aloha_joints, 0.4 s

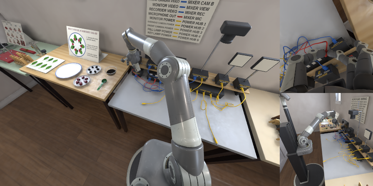R joints -21 50 34 53 -61 95 -24, 665 407 164, 14 -4 -99, 71 70 8, 4, tips 0 -15 159, 30 96 176, 0 12 161, -30 95 176. Torso joints 659. Base. Head 16 52. Camera 13 178 701, 59 17 -79, 28 -96 0
[-0.374, 0.870, 0.585, 0.922, -1.070, 1.656, -0.422, 0.02, 0.000, -0.015, 0.159, 0.030, 0.096, 0.176, 0.000, 0.012, 0.161, -0.030, 0.095, 0.176, 0.659, 0.000, 0.000, 0.000, 0.281, 0.906]

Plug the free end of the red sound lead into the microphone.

[-0.363, 0.895, 0.634, 0.921, -1.099, 1.437, -0.654, 0.00, 0.000, 0.007, 0.143, 0.030, 0.096, 0.176, 0.000, -0.021, 0.136, -0.030, 0.095, 0.176, 0.659, 0.000, 0.000, 0.000, 0.282, 0.906]
